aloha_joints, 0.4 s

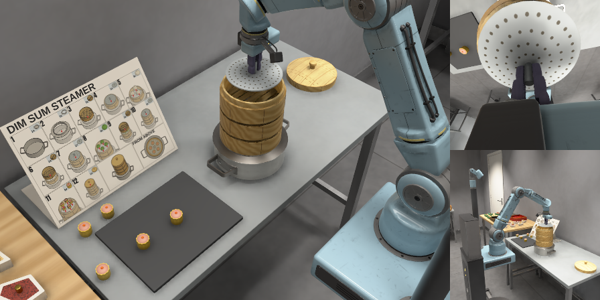R joints -1 27 -3 92 -19 72 -22, 579 -10 314, 0 -1 -100, 0 -100 1, 11. Torso joints 535. Base. Camera -119 817 1085, 49 -51 -70, -72 -70 1
[-0.016, 0.472, -0.048, 1.609, -0.332, 1.254, -0.380, 0.16, 0.535, 0.000, 0.000, 0.000]

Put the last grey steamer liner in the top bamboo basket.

[-0.038, 0.471, -0.043, 1.633, -0.323, 1.227, -0.345, 0.09, 0.535, 0.000, 0.000, 0.000]
